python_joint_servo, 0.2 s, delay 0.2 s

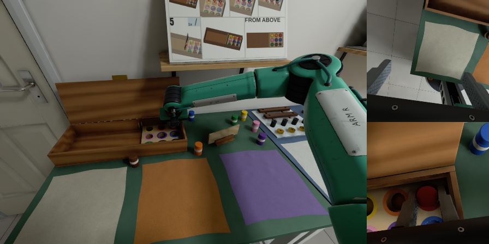R joints 110 24 -114 96 -105 65 -100, 695 -86 48, 51 -3 -86, -5 -100 0, 30. L joints -13 137 36 96 137 -98 30, 482 345 357, 0 0 -100, 0 -100 0, 110. Torso joints 455. Base. Head -12 36. Camera 140 -17 462, 79 -17 -59, -21 -98 0
right.servo_j([1.913, 0.423, -1.994, 1.683, -1.837, 1.127, -1.739])
right.gripper.move(0.030)
left.servo_j([-0.235, 2.387, 0.634, 1.670, 2.392, -1.705, 0.526])
left.gripper.move(0.110)
torso.move(0.455)
base.move(0.000, 0.000, 0.000)
head.move(-0.208, 0.627)

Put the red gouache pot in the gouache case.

right.servo_j([1.915, 0.424, -1.990, 1.682, -1.827, 1.131, -1.746])
right.gripper.move(0.020)
left.servo_j([-0.232, 2.385, 0.634, 1.673, 2.392, -1.706, 0.528])
head.move(-0.206, 0.628)
